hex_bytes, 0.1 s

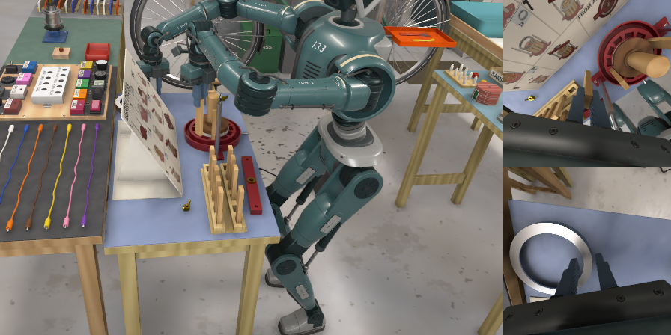R -281 827 1551, 0 100 0, 86 0 50, 28. L -88 672 1227, 0 100 -1, 70 0 71, 11. Base. Camera 872, 6 59 81, 100 -9 0

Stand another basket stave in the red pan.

800800800800800800BEE84388381E8017FF725FFF800800800
